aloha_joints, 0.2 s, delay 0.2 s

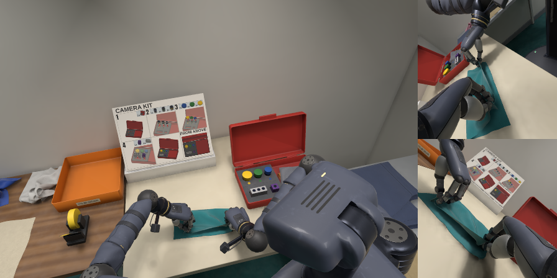R joints 80 14 -118 120 12 -98 119, 467 -1 29, 39 0 -92, 92 -1 39, 0, tips 13 44 124, 21 52 126, 2 47 125, -13 47 122, -28 49 109. L joints 74 44 -87 83 116 -67 -75, 522 169 28, 0 0 -100, 23 97 0, 0, tips 15 -48 121, 22 -58 126, 3 -56 125, -13 -52 122, -28 -53 109. Torso joints 647. Base. Camera -77 249 977, 72 -26 -64, -39 -92 -7
[1.290, 0.775, -1.520, 1.442, 2.016, -1.169, -1.306, 0.00, 0.015, -0.048, 0.121, 0.022, -0.058, 0.126, 0.003, -0.056, 0.125, -0.013, -0.052, 0.122, -0.028, -0.053, 0.109, 1.400, 0.247, -2.054, 2.092, 0.205, -1.712, 2.082, 0.00, 0.013, 0.044, 0.124, 0.021, 0.052, 0.126, 0.002, 0.047, 0.125, -0.013, 0.047, 0.122, -0.028, 0.049, 0.109, 0.647, 0.000, 0.000, 0.000]

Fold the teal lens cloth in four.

[1.285, 0.784, -1.520, 1.452, 2.015, -1.165, -1.306, 0.00, 0.019, -0.071, 0.107, 0.020, -0.039, 0.118, 0.005, -0.048, 0.121, -0.013, -0.052, 0.122, -0.028, -0.053, 0.109, 1.399, 0.245, -2.054, 2.091, 0.204, -1.714, 2.082, 0.00, 0.020, 0.077, 0.105, 0.019, 0.030, 0.115, 0.005, 0.036, 0.120, -0.013, 0.047, 0.122, -0.028, 0.049, 0.109, 0.647, 0.000, 0.000, 0.000]
